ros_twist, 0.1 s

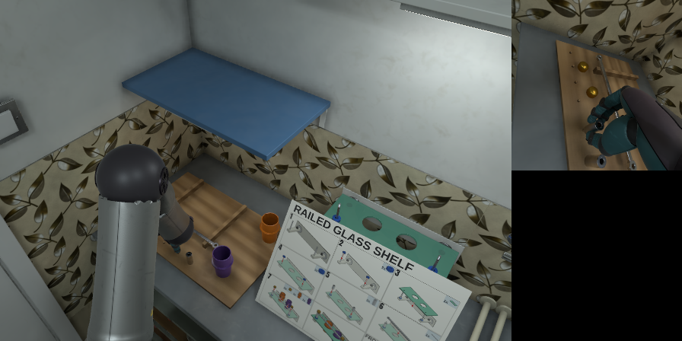R 444 298 910, 0 -1 -100, 62 78 0, 10, tips 15 34 124, 24 59 126, 6 59 125, -10 40 59, -21 40 54. Base. Camera 24 -288 1834, 59 44 -68, 60 -80 0

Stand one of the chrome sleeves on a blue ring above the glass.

twist: {linear: {x: 0.000, y: 0.000, z: 0.000}, angular: {x: 0.00, y: 0.00, z: 0.00}}
gripper: {position: 0.000}
thumb: {thumb_x: 0.007, thumb_y: 0.011, thumb_z: -0.011}
index: {index_x: 0.000, index_y: 0.000, index_z: 0.000}
middle: {middle_x: 0.000, middle_y: 0.000, middle_z: 0.000}
ring: {ring_x: 0.000, ring_y: 0.000, ring_z: 0.000}
little: {little_x: -0.002, little_y: 0.004, little_z: -0.011}
cmd_vel: {linear: {x: 0.000, y: 0.000}, angular: {z: 0.00}}
